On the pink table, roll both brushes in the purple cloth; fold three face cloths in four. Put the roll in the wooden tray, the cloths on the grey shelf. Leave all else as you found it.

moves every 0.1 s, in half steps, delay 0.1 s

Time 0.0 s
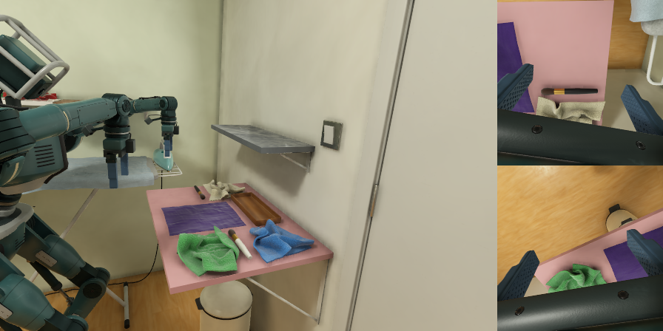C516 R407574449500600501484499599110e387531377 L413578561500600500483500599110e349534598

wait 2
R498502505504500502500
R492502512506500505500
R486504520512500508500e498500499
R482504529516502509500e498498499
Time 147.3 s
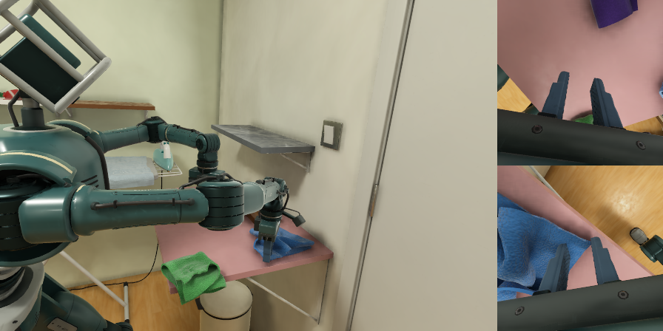C516 R519623437500600500470500405028e488555370 L469601470500600500596500472028e411546518

R502498501500532500500
R502498501500532500500
R502498501500532500500
R504500502500532500500
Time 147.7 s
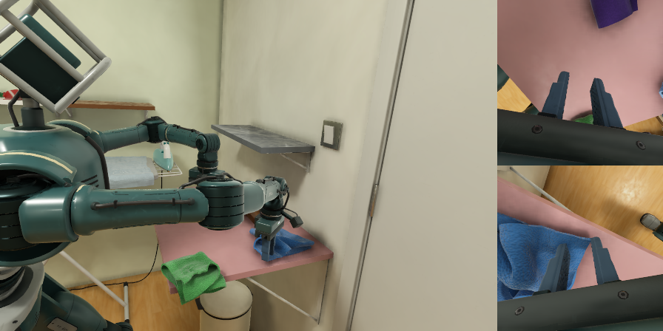C516 R520622437500600500449500414028e488555370 L469601470500600500596500472028e411546518

R503500503500532500500
R503500503500532500500e498494505 Le500500500
R503498503501532498500
R505498502501530498500
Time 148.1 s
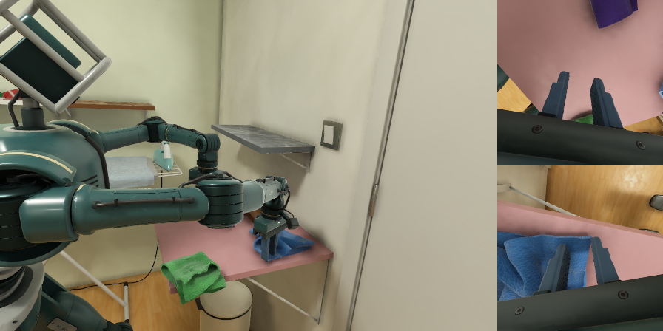C516 R520622438500600500429500429028e487554371 L469601470500600500596500472028e411546518

R505500502500530500500
R504502502500526500500
R501502503500518500500
hold
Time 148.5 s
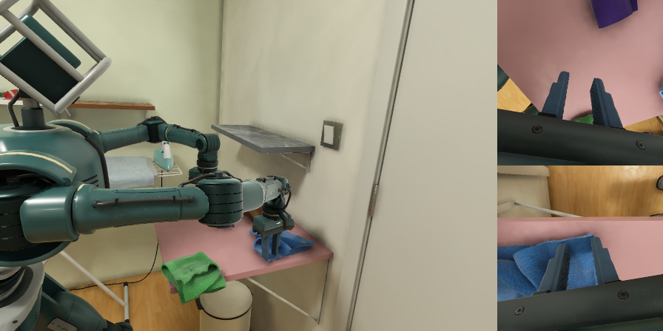C516 R521622438500600500417500444028e487554372 L469601470500600500596500472028e411546518

hold
R500500500500500500500
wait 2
R499502502
R499506502
R499512502
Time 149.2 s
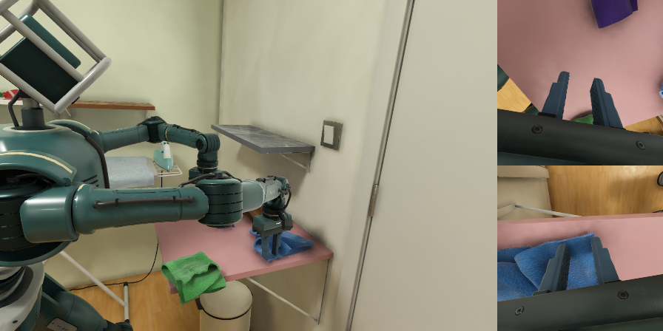C516 R521623438500600500417500445028e487555373 L469601470500600500596500472028e411546518

R499516502
R499514502
R499510502
hold
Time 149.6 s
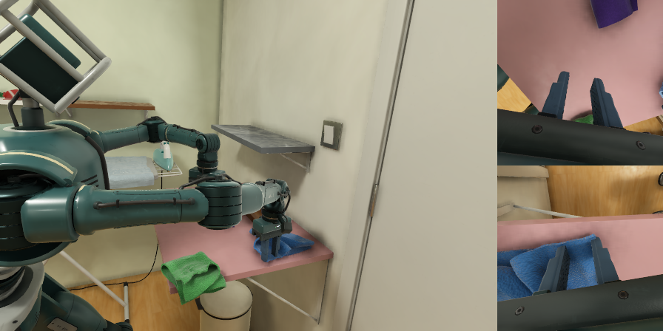C516 R521625439500600500417500445028e487556373 L469601470500600500596500472028e411546518

hold
R501506503500500500494
R503506503500500500490
R504506502
R504504502499500502493
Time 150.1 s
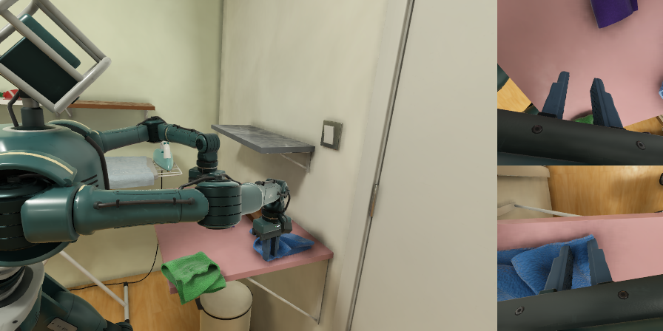C516 R521625439501600500417501445018e487556374 L469601470500600500596500472028e411546518

R505506502
R504506502500500500495
R504504502
R504504502
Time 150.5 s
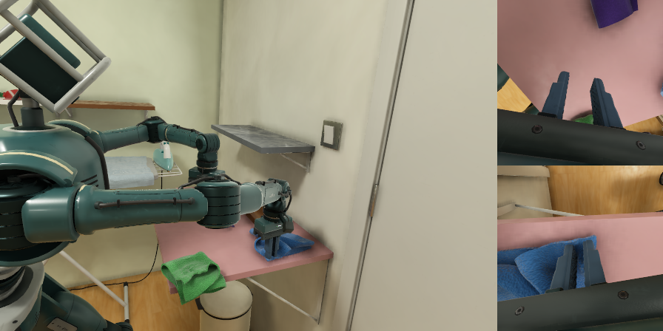C516 R522625440500600500417500445009e486557375 L469601470500600500596500472028e411546518

hold
R502504501
hold
R502504501500500500495
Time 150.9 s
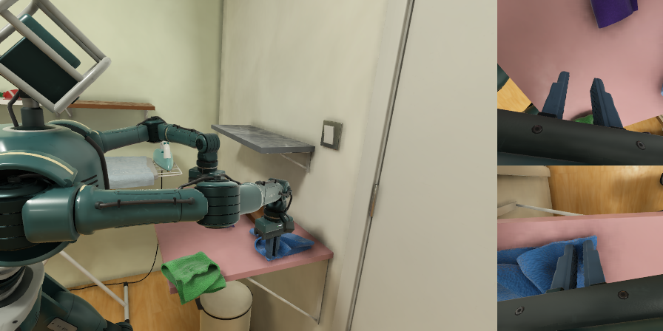C516 R523625440500600500417500445009e486557376 L469601470500600500596500472028e411546518

R502504501500500500495
hold
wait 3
R496496494499500502490
R492488490499498502500
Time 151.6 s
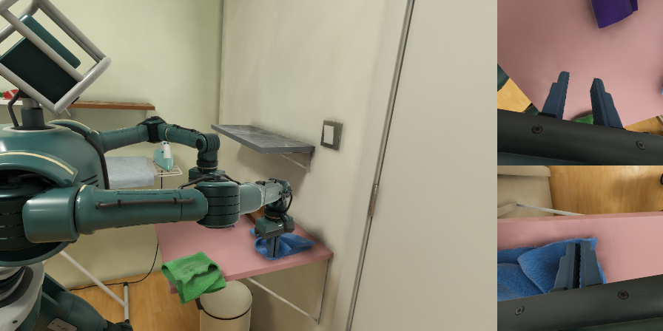C516 R523625440500600500417500445004e486557376 L469601470500600500596500472028e411546518

R487482481500496500500
R483480475e510472458
R482484468500496500500
R482488463499494502500
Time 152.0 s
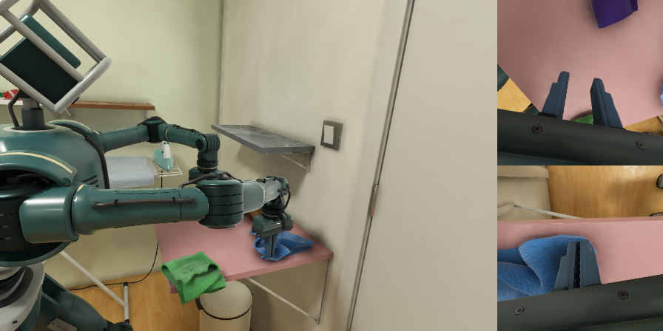C516 R520621436501600500418500443003e488552368 L469601470500600500596500472028e411547518

R482492457500494500500
R481494454500494500500
R481494454500494500500
R482496457501494503500
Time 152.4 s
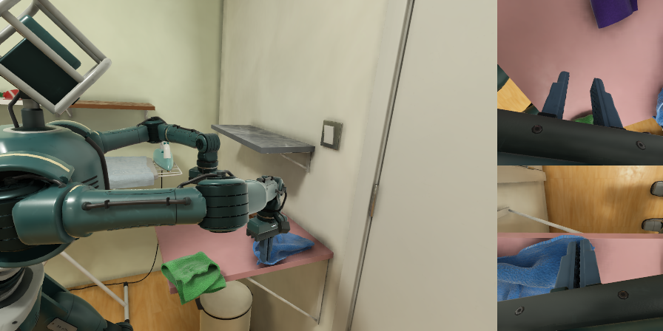C516 R516619426501600500420500439003e490550356 L469601470500600500596500472028e411547518

R482498457499494502500
R482498457500494500500
R482498457500494500500
R484500458500494500500
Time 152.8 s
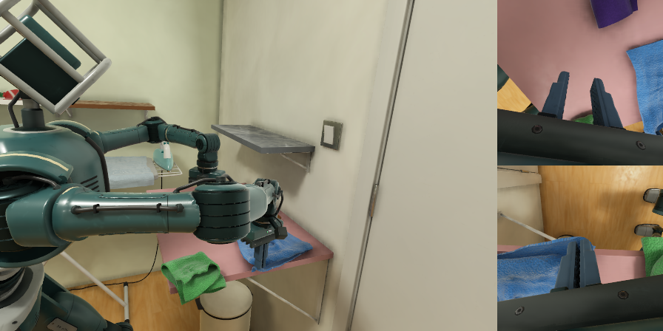C516 R512619417500600500423500436003e490549345 L469601470500600500596500472028e411547518

R487500466
R491500476499496502500
R495500487
hold
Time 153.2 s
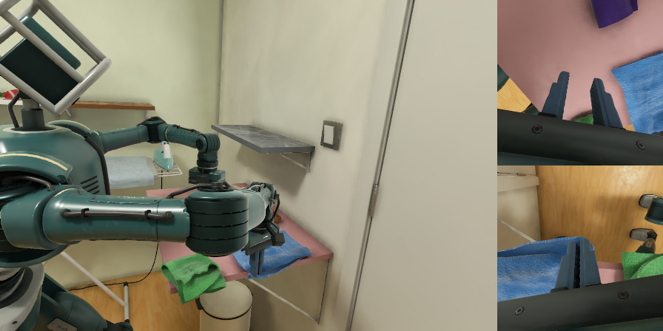C516 R509619410500600500425500434003e489548339 L469601470500600500596500472028e411547518

hold
hold
L509508495500494500500
L518516489500486500500
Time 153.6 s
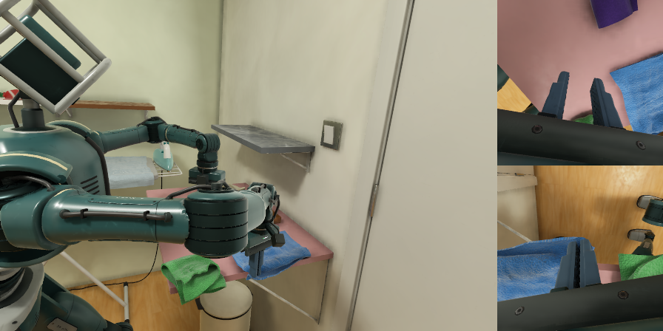C516 R509619410500600500425500434003e489548339 L469602469500600500597500474028e412547518

L527526484500478500500
L534532483500470500500
L537536482500468500500
L536536483500468500500
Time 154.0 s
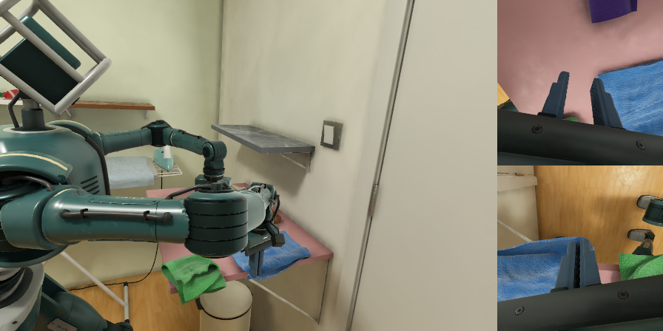C516 R509619410500600500425500434003e489548339 L476608466500600500600500494028e418550513

L535536485500466500500
L534538487500466500500
L533538491501466498500e524512476
L530538492501464498500
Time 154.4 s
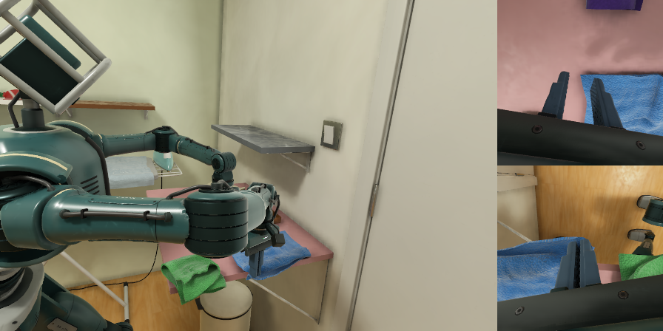C516 R509619410500600500425500434003e489548339 L484617463500600500598500519028e424554508

L525530494498470499500
L518522495498480499500
L510510498500490500500
hold
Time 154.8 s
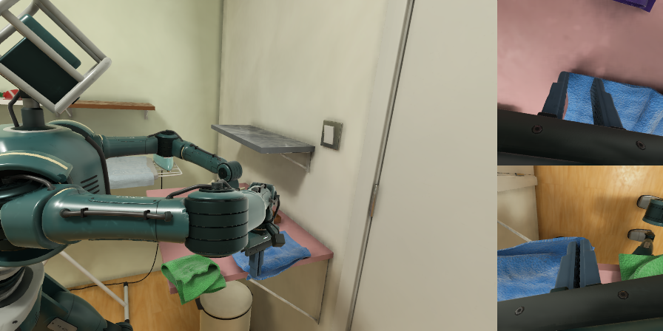C516 R509619410500600500425500434003e489548339 L488622462500600500594500535028e427556504

L500500500
L500500500501500498500
hold
hold
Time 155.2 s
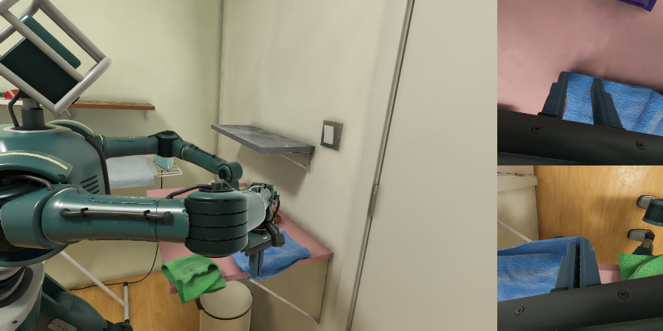C516 R509619410500600500425500434003e489548339 L488622462500600500594500535028e427556504

L500502500
L503506499500502500500
L503512497
L503516497500502500500
L503516497500504500500
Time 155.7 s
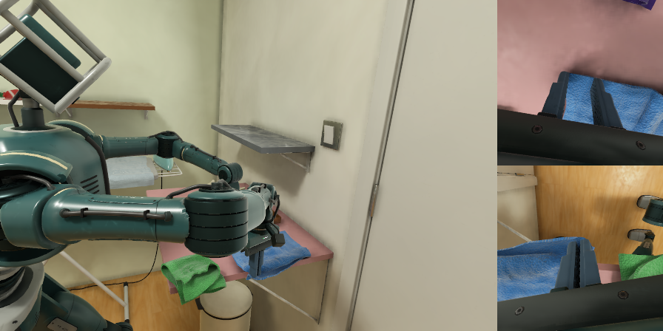C516 R509619410500600500425500434003e489548339 L488623462500600500594500534028e427557504

L503516497
L503512497500502500500
L502510496500502500500
L501506498
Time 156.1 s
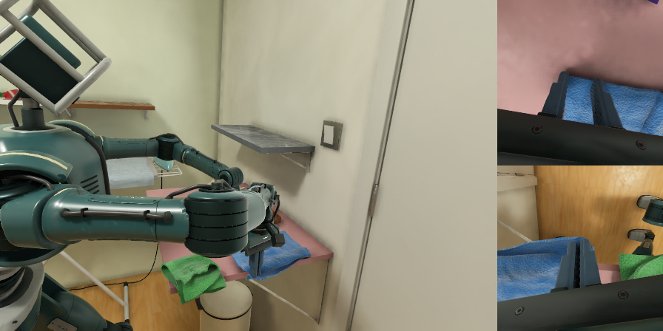C516 R509619410500600500425500434003e489548339 L489626461500600500595500532028e428559503

hold
hold
L502504501499500502496
L504504502499500502490
L504504502500500500500
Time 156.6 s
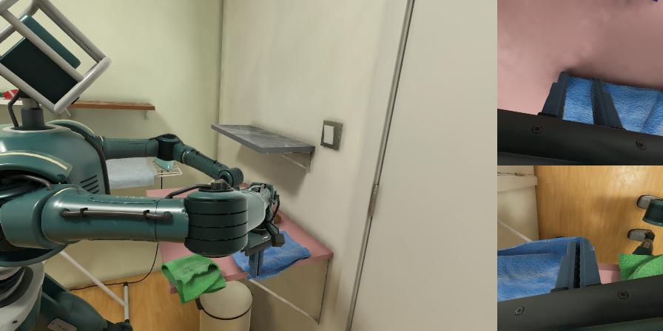C516 R509619410500600500425500434003e489548339 L489626461500600500595500532021e428559503

L504504502500500500493
L505504502
L505504502500500500496
L505504502
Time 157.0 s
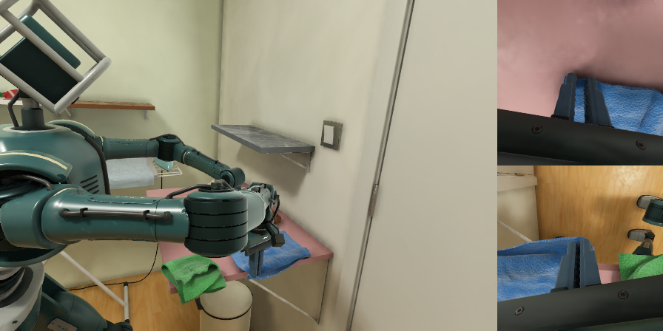C516 R509619410500600500425500434003e489548339 L490626462500600500595500532008e429559502

L504504502500500500495
L504504502
hold
L502504501
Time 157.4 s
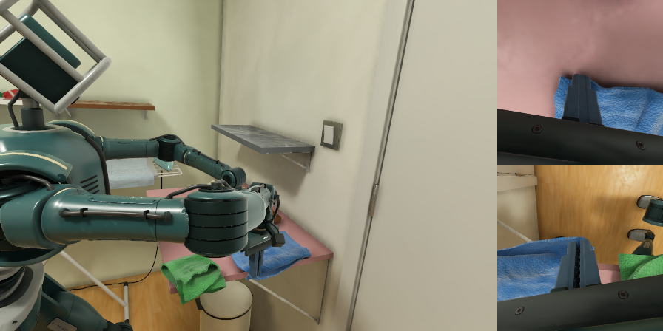C516 R509619410500600500425500434003e489548339 L491626462500600500595500532000e429559502

hold
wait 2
L500498500500500500510
L501494498500500500512
L501492498
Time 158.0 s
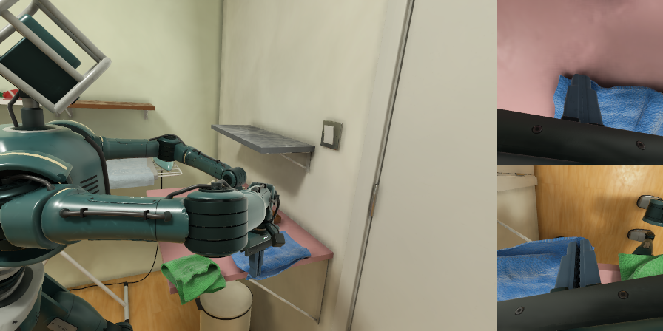C516 R509619410500600500425500434003e489548339 L491626462500600500595500532008e429559502

L501490498500500500516
L501494498
L502498496500500500513
hold
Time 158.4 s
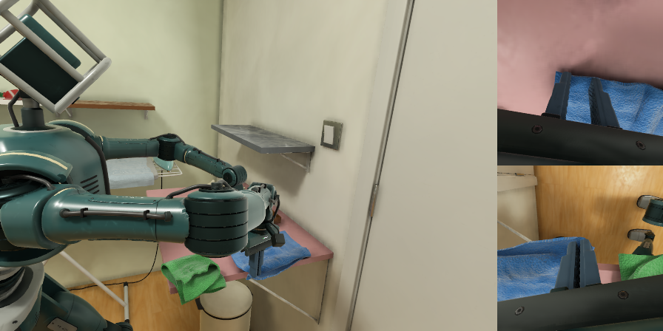C516 R509619410500600500425500434003e489548339 L492624461500600500595500532032e429558501

L499500497
hold
L500500500500500500503
L500502500
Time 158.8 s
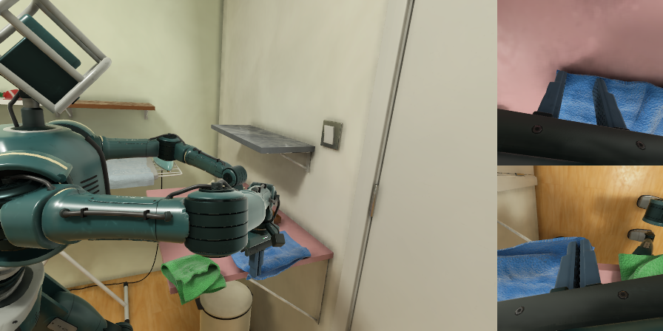C516 R509619410500600500425500434003e489548339 L492624461500600500595500532037e429558501

L500504500
L500508500
L500512500
L500512500
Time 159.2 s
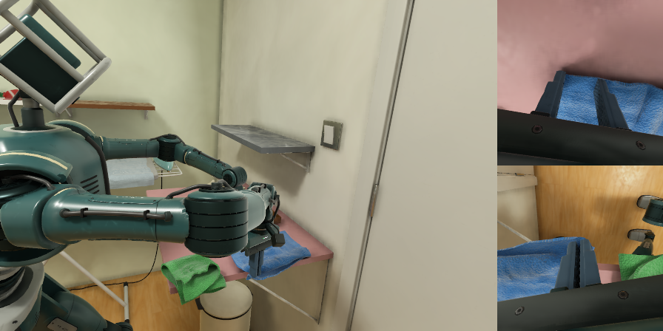C516 R509619410500600500425500434003e489548339 L492626461500600500595500532037e429559501

L500508500
hold
hold
L500506500500500500494
L502506501500500500490
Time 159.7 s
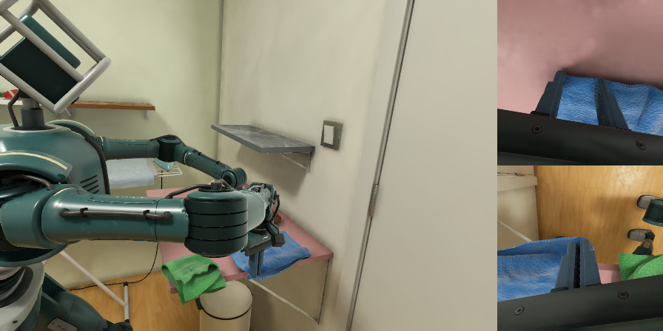C516 R509619410500600500425500434003e489548339 L492626461501600500595499532032e429560501

hold
L502506501
hold
hold
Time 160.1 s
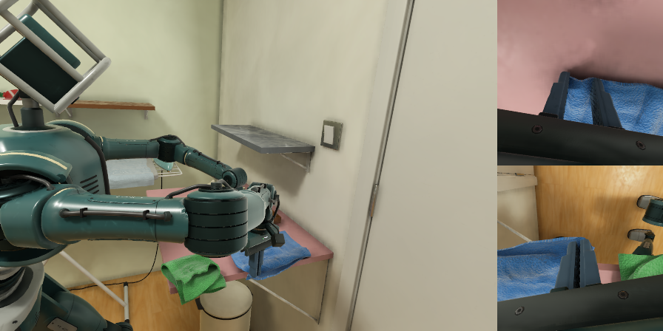C516 R509619410500600500425500434003e489548339 L492626461501600500595499532027e430560501

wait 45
L499506502500500500494
L501506503
L502506501502500501490
L502506501
L504506502500500500490
hold
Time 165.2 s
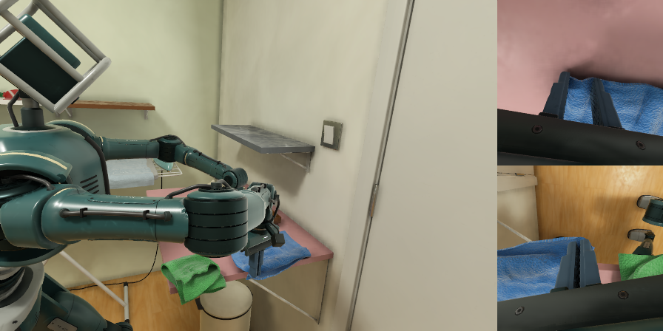C516 R509619410500600500425500434003e489548339 L493626461501600500595499532018e430560500

L501506503500500500491
L501506503500500500492
L501506503500500500492
L501506503500500500495
